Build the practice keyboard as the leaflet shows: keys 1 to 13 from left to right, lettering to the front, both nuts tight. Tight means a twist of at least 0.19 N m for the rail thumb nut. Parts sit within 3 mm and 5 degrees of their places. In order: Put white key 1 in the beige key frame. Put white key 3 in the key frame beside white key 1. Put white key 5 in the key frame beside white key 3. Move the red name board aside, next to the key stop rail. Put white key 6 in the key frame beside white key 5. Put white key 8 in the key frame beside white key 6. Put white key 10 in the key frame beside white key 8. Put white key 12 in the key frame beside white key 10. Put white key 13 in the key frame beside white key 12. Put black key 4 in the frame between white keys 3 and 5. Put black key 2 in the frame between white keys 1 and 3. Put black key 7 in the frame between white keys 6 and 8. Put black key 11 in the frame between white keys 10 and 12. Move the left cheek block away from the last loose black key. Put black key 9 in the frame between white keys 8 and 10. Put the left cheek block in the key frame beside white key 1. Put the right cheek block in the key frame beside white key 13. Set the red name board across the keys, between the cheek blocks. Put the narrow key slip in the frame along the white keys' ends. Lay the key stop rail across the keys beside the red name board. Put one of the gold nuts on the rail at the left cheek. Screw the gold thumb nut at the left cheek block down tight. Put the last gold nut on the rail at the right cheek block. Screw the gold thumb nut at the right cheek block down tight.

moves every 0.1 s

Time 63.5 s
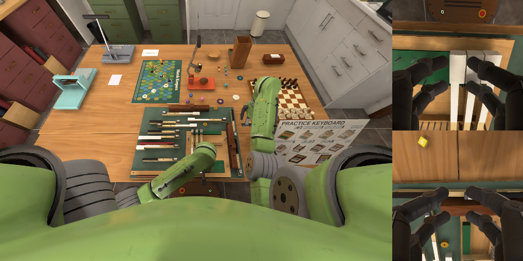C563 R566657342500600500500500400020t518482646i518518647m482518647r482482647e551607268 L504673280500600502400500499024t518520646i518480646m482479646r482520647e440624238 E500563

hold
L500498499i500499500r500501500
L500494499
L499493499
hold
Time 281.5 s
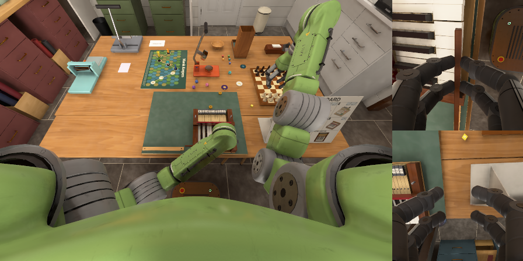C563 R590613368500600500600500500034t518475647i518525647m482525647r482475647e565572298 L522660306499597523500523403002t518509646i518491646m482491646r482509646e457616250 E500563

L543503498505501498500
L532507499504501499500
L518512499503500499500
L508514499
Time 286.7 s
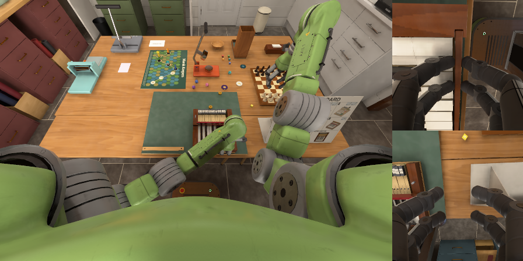C563 R590613368500600500600500500034t518475647i518525647m482525647r482475647e565572298 L535674307500600498499498400007t518512647i518489646m482489646r482512647e472614262 E500563

Li500497501
Lm500497500
Li500497500
Li500497500
hold
Li500498501m500498501
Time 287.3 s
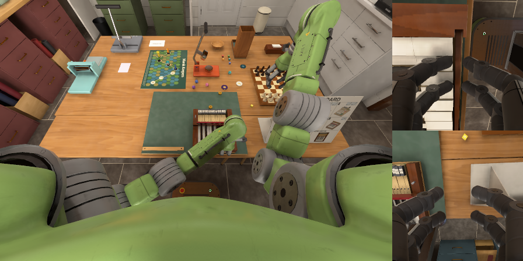C563 R590613368500600500600500500034t518475647i518525647m482525647r482475647e565572298 L535674307500600498499498400012t518513646i518485646m482486646r482514646e472614262 E500563

L499494499i500499501m500499501e500492501
L499485499e500490501
L492478499
L479477500i500502500m500501500
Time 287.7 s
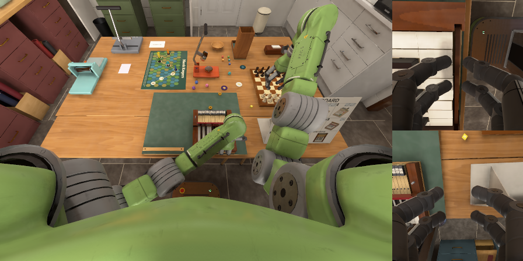C563 R590615368500600500600500500034t518475647i518525647m482525647r482475647e565573298 L533671306500600498499498400013t518514646i518484647m482485647r482514646e471613261 E500563

L466480502r500500501
L454490502t500501501i500501500
L447497502t500507501i500494500m500494500r500507501
L446500502t500508500i500492500m500492500r500508500
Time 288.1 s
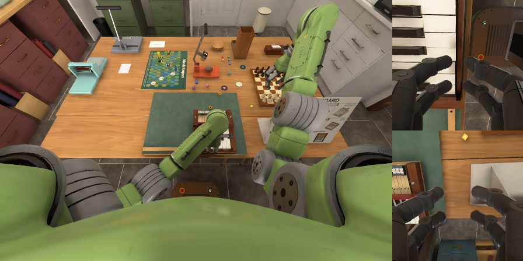C563 R590615368500600500600500500034t518475647i518525647m482525647r482475647e565573298 L517666308501600498499498400014t518515647i518485647m482485647r482515647e460612255 E500563

L446500502t500507500
L446500502
L445500502501500501500
L445501502
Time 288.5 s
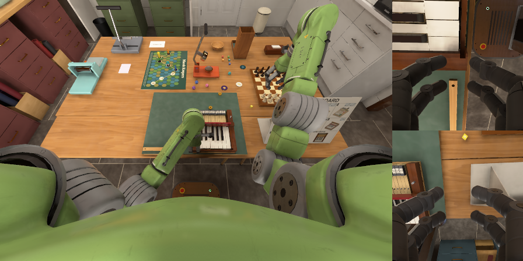C563 R590615368500600500600500500034t518475647i518525647m482525647r482475647e565573298 L495666309502600499499499400028t518522647i518478647m482478647r482522647e450613247 E500563

L445501502
L446501502
L447501502
L448502502501499502500
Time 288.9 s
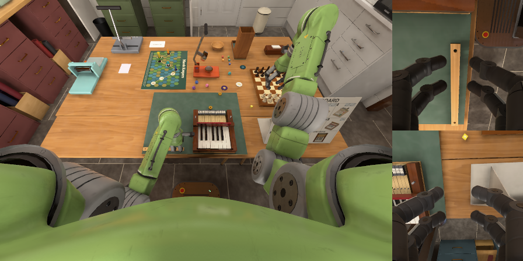C563 R590615368500600500600500500034t518475647i518525647m482525647r482475647e566573298 L470666310502600499499499400028t518522647i518478647m482478647r482522647e446614239 E500563

L457508502
L471519501
L484523500
L493521499
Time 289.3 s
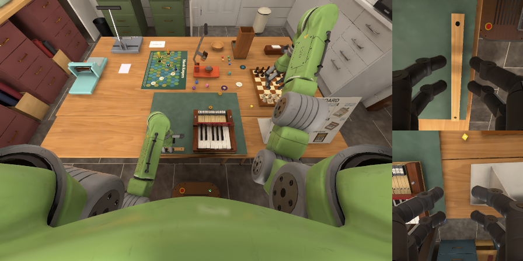C563 R590615368500600500600500500034t518475647i518525647m482525647r482475647e566573298 L460674311500600500500500400028t518522647i518478647m482478647r482522647e446617235 E500563

L498514500
hold
hold
hold
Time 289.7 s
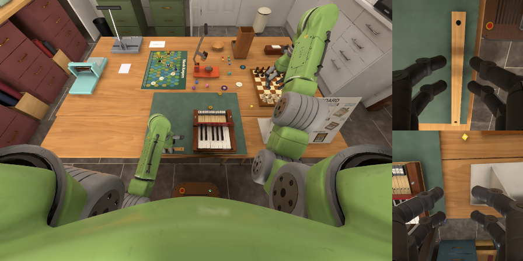C563 R590615368500600500600500500034t518475647i518525647m482525647r482475647e565573298 L460676311500600500499500400028t518522647i518478647m482478647r482522647e446618235 E500563

L500509499
L501518499
L500520499
L500517499
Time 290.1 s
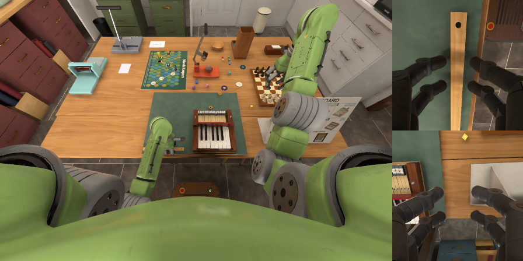C563 R590615368500600500600500500034t518475647i518525647m482525647r482475647e565573298 L460683311500600500500500400028t518522647i518478647m482478647r482522647e446620235 E500563

L499516499
L500513499
L499508499
hold
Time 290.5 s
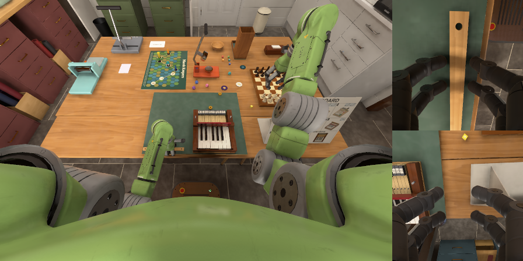C563 R590615368500600500600500500034t518475647i518525647m482525647r482475647e565573298 L460687311500600500500500400028t518522647i518478646m482478647r482522647e446622235 E500563

hold
Lt500497500i500502500m500503500r500497500
Lt500495500i500505500m500505500r500495500
hold
Lt500494500i500505500m500505500r500495500
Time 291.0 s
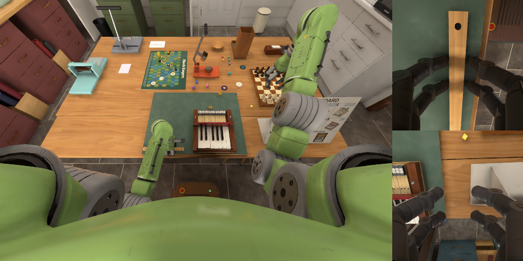C563 R590615368500600500600500500034t518475647i518525647m482525647r482475647e565573298 L460687311500600500500500400023t518521647i518482646m482481647r482519647e446622236 E500563

Lt500494499i500505500m500505500r500495500
Lt500493499i500505500m500505500r500495500
Lt500493499i500502500m500501500r500499500
Lt500499499i500502499m500502499r500497499
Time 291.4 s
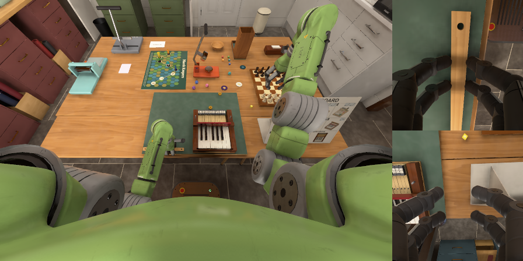C563 R590615369500600500600500500034t518475647i518525647m482525647r482475647e565573298 L460687311500600500500500400017t518517647i518485647m482484647r482518647e446622236 E500563

Lt500496498i500507497m500507497r500492497
Lt500494497i500510496m500511496r500488496
Li500509497m500509497r500489497
Lt500493498
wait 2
L500491500
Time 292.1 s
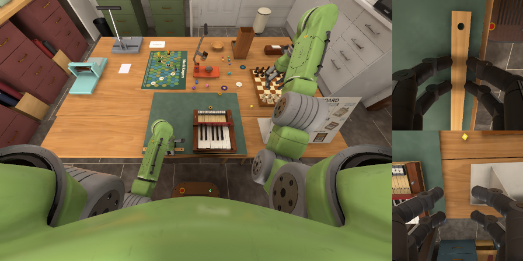C563 R590615368500600500600500500034t518475647i518525647m482525647r482475647e565573298 L460687311500600500500500400016t518518647i518486646m482485646r482517647e446622236 E500563

L500479500
L499466499
L500457498
L504451501e501491509
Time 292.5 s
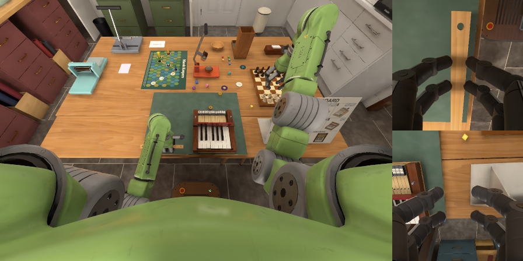C563 R590615368500600500600500500034t518475647i518525647m482525647r482475647e566573298 L460672311500600501500501400016t518517647i518485646m482485647r482517647e446617235 E500563

L510452505e503493517
L523466515e506495528
L537482524e510494538
L545493528e514496541
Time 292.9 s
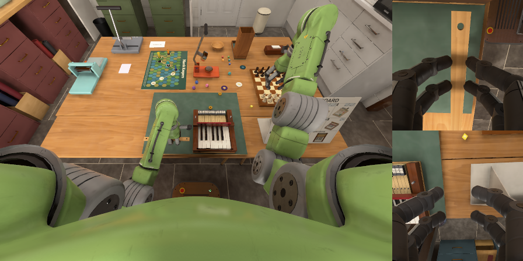C563 R590615368500600500600500500034t518475647i518525647m482525647r482475647e566573298 L469661317500600500499500400016t518517647i518485646m482485647r482517647e448615245 E500563

L547496529
L547497528500500499500
L547497528
L547497528
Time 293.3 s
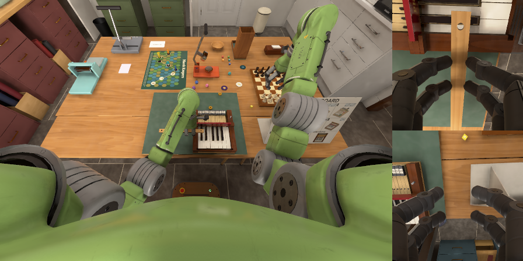C563 R590615368500600500600500500034t518475647i518525647m482525647r482475647e565573297 L489660329499600499499499400016t518517647i518485646m482485647r482517647e456612261 E500563

L547497528
L547497528
L546498528
L546498528
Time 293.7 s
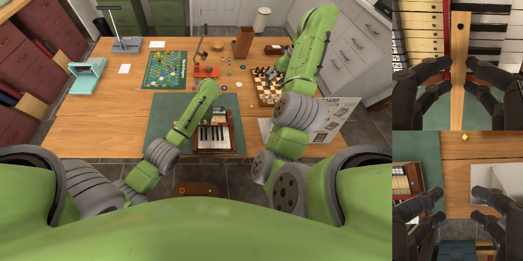C563 R590615368500600500600500500034t518475647i518525647m482525647r482475647e565573297 L511660342499600499500499400016t518517647i518485646m482485647r482517647e468608277 E500563

L546497528
L545497528
L543498526
L536503522
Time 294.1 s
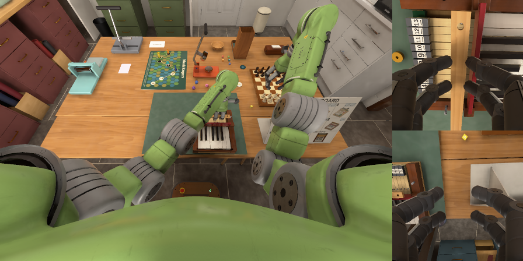C563 R590615368500600500600500500034t518475647i518525647m482525647r482475647e565573297 L530659354499600498500498400016t518517647i518485646m482485647r482517647e482599291 E500563

L528508517
L516513510
L506514504
L500510500
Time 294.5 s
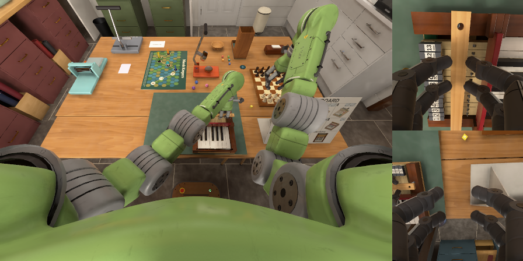C563 R590615368500600500600500500034t518475647i518525647m482525647r482475647e565573297 L536665358500600499500499400016t518517647i518485646m482485647r482517647e489595297 E500563

hold
hold
hold
hold
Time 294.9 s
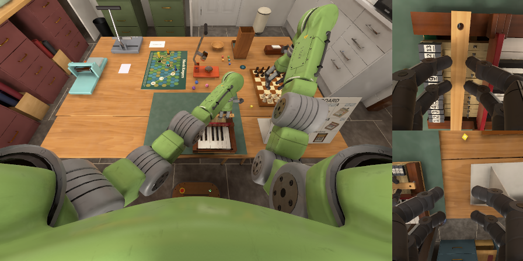C563 R590615368500600500600500500034t518475647i518525647m482525647r482475647e565573297 L536665358500600500500500400016t518517647i518485646m482485647r482517647e489596297 E500563

L499501500
L498502500
L498502500501499501500
L498503500
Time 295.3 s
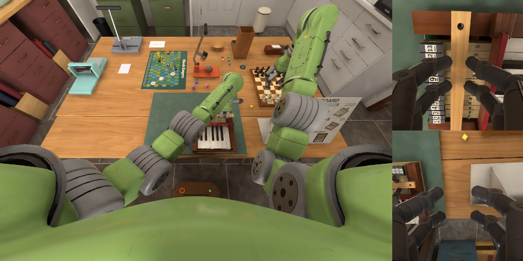C563 R590615368500600500600500500034t518475647i518525647m482525647r482475647e565573297 L536666358499600500500500400016t518517647i518485646m482485647r482517647e489596297 E500563

L499503499
L499503499
L499504499
L499504499
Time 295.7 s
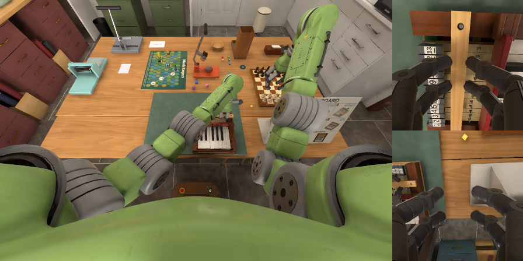C563 R590615368500600500600500500034t518475647i518525647m482525647r482475647e565573297 L536668359499600500500500400016t518517647i518485646m482485647r482517647e489596297 E500563

L498504499
L499504498
L498505498
L499505499
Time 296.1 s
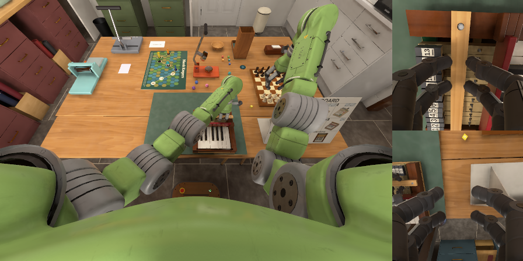C563 R590615368500600500600500500034t518475647i518525647m482525647r482475647e565573297 L536671359499600500501500400016t518517647i518485646m482485647r482517647e489597297 E500563

L499504499
L499503499
L498504499
L498504499
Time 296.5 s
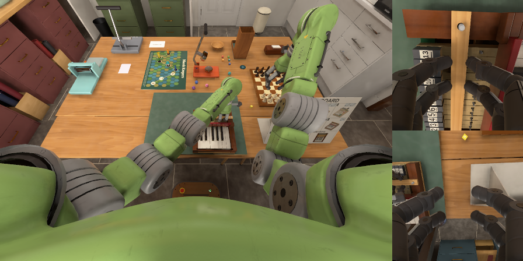C563 R590615368500600500600500500034t518475647i518525647m482525647r482475647e565573297 L536672359499600500500500400015t518517647i518486646m482485646r482517647e489598298 E500563

hold
hold
hold
L499499499
hold
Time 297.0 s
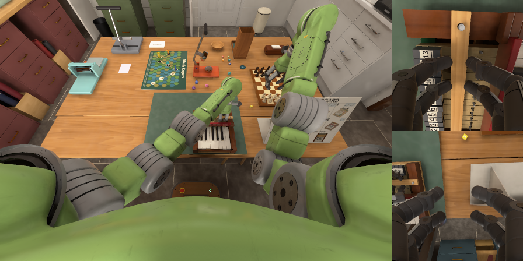C563 R590615368500600500600500500034t518475647i518525647m482525647r482475647e565573298 L536672359499600500500500400015t518517647i518486646m482485646r482517647e490597298 E500563

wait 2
Lt500497499i500505499m500505498r500494498
Lt500499500i500501500m500501500r500499500
Lt500501500i500499500m500499500r500501500
Lt500501500i500498500m500498500r500501500
Lt500501500r500501500
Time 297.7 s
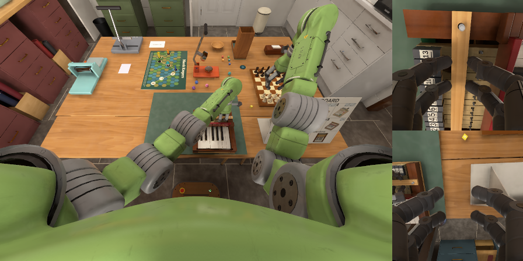C563 R590615368500600500600500500034t518475647i518525647m482525647r482475647e565573297 L536672359499600500501500400018t518519647i518485646m482485647r482519647e490597298 E500563

hold
Lt500503499i500495500m500495500r500503499
Lt500504499i500494500m500494500r500504499
L498498498i500494500r500503499
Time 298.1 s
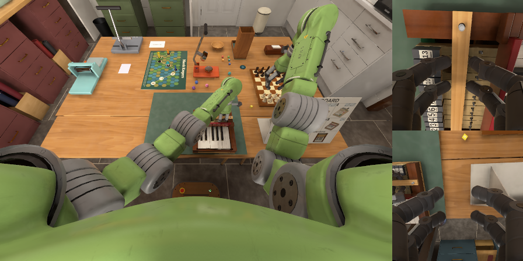C563 R590615368500600500600500500034t518475647i518525647m482525647r482475647e565573297 L536672359499600500501500400021t518521647i518484646m482484646r482520647e490597298 E500563

L498496498t500500501i500494501m500494501r500501500
L499495499t500499501i500495501
Li500498501m500500501
Lm500501500
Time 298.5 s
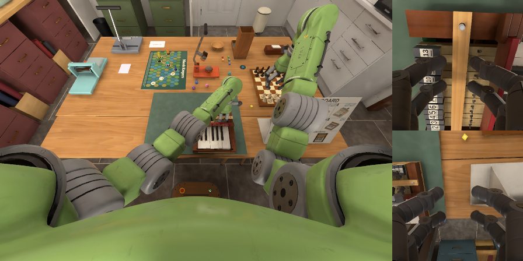C563 R590615368500600500600500500034t518475647i518525647m482525647r482475647e565573297 L536671359499600500501500400028t518522647i518478647m482478647r482522647e489597297 E500563

Lm500501500
L498499498i500501500
hold
hold
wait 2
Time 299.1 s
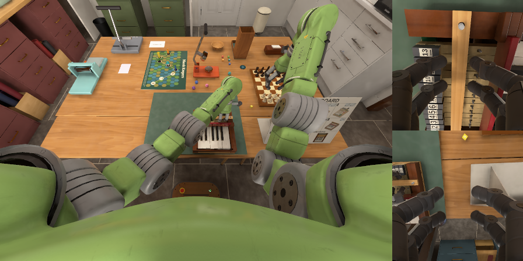C563 R590615368500600500600500500034t518475647i518525647m482525647r482475647e565573297 L536671359499600500501500400027t518522647i518479647m482479647r482522647e489597297 E500563

hold
hold
L497489499
R497500499 L494480500
R490503502 L485474505
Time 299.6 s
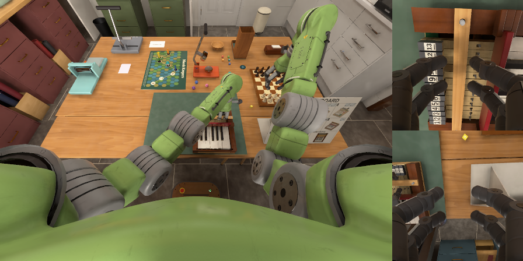C563 R590615368500600500600500500034t518475647i518525647m482525647r482475647e565573297 L534666359499600501500501400027t518522647i518479647m482479647r482522647e488597297 E500563

R481507506 L474474510
R471513511500499500500 L462477515
R463518515t500504500i500497500m500497500r500503500 L455482519
R458523516500499500500t500506500i500494500m500495500r500505500 L453485520
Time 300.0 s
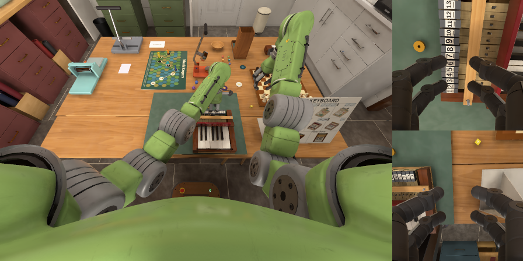C563 R579621373500600500600500501033t518476647i518525647m482525647r482475647e560577300 L521658365500600501500501400027t518522647i518479647m482479647r482522647e481595298 E500563

R456526516t500506500m500495500r500505500 L453485520
R456529514501499500500t500505500i500494500m500495500r500505500 L452485518
R456531513501498500500t500503499i500497499m500497499r500503499 L451485517
R457533511t500507498i500490497m500490497r500510497e489513507 L451486516e479497511
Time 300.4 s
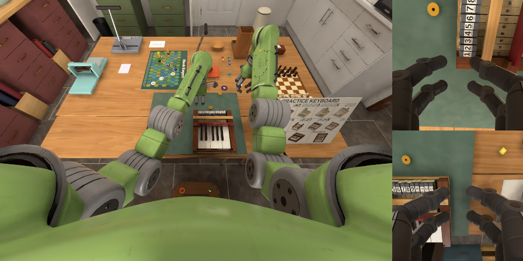C564 R562633379500600499600500502019t518483647i518518647m482519647r482481647e553585304 L502652373500600501500501400027t518522647i518479647m482479647r482522647e472593301 E500563

R458534510501498500500t500501500i500498500m500499500r500501500e490505504 L450486515499500500500e479497512
R459536509501498500500t500499501i500500501m500499501r500500501 L450487513
R460538508501498500500t500497501 L449488512
R462539507 L449489510
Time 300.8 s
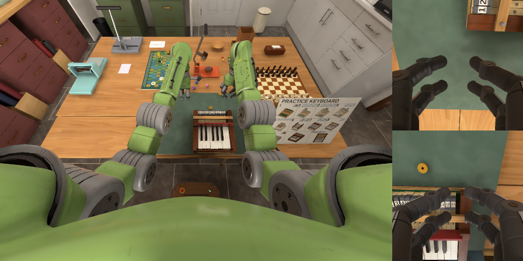C563 R543651384501600499600499505017t518484647i518516647m482517647r482483647e545590306 L478647380500600500500500400027t518522647i518479647m482479647r482522647e463592305 E500563

R463540505501498500500i500501500 L449489508
R464539505 L450490506
R466537504501499501500 L452491505
R470533504501499501500 L458493504
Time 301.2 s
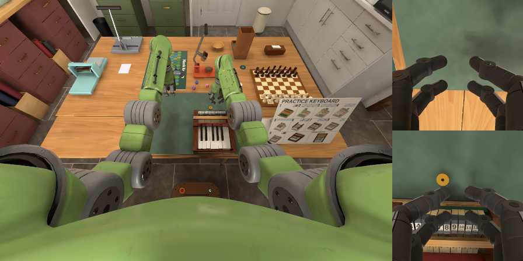C564 R528667386500600499600500507017t518483647i518517647m482517647r482483647e538595310 L458643384500600500500500400027t518522647i518479647m482479647r482522647e453591306 E500563

R476529503 L465494503
R485523502502499501500 L474495501
R493517500e498503502 L482496500e492501505
R498508499 L491497499
